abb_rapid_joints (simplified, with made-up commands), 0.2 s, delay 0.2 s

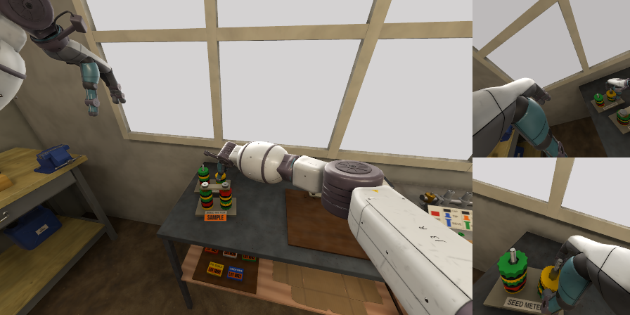R joints 96 6 -96 59 54 -51 81, 914 173 90, 2 29 -96, 99 -12 -2, 37, tips 22 19 145, 22 98 148, 9 56 78. L joints 93 63 -36 102 66 -104 34, 669 461 530, 0 0 -100, -99 -17 0, 119, tips 22 14 152, 30 -130 154, 6 -130 154. Torso joints 524. Base. Camera 171 9 662, 85 9 -52, 10 -99 0
T_ROB_R: MoveAbsJ [96.2,6.3,-96.0,59.3,53.7,-50.7,80.6], v10, fine, tool0;
T_ROB_R: g_MoveTo 37.1;
T_ROB_R: Set_thumb [22.4,19.5,144.7];
T_ROB_R: Set_index [21.9,98.3,147.6];
T_ROB_R: Set_middle [9.0,55.6,78.4];
T_ROB_L: MoveAbsJ [93.1,63.3,-35.6,102.3,66.2,-103.9,33.8], v10, fine, tool0;
T_ROB_L: g_MoveTo 119.0;
T_ROB_L: Set_thumb [21.5,13.7,151.9];
T_ROB_L: Set_index [29.9,-129.6,153.6];
T_ROB_L: Set_middle [5.8,-130.1,154.5];
Set_torso [524.2];
Set_base [0.0,0.0,0.0];

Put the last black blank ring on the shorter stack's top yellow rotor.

T_ROB_R: g_MoveTo 39.4;
T_ROB_R: Set_thumb [22.4,17.4,145.2];
T_ROB_R: Set_index [22.0,98.8,146.3];
T_ROB_R: Set_middle [9.0,54.8,89.3];
Set_base [-0.1,0.0,0.0];
